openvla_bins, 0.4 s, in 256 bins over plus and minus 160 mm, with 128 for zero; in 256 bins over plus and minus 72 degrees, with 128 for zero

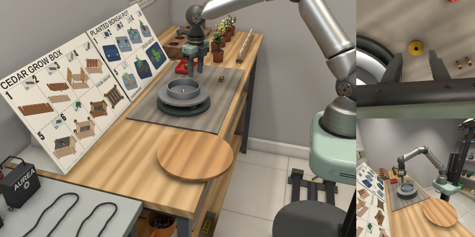R 69 -185 1347, 2 84 53, 68 -40 61, 44. Base. Camera 636, -2 -84 -53

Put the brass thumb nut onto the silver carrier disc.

128 129 130 128 128 128 102 128 128 128
